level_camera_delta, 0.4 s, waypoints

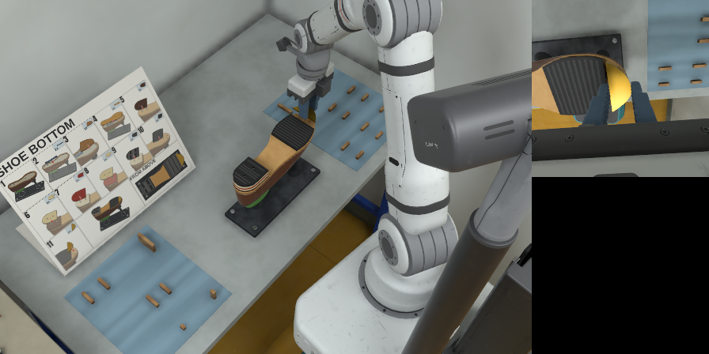R 106 1063 984, 0 100 0, 65 0 76, 26. Base. Camera 1272, 0 80 59, 100 -1 0

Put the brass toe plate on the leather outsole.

R499507496500500500494 B500500500
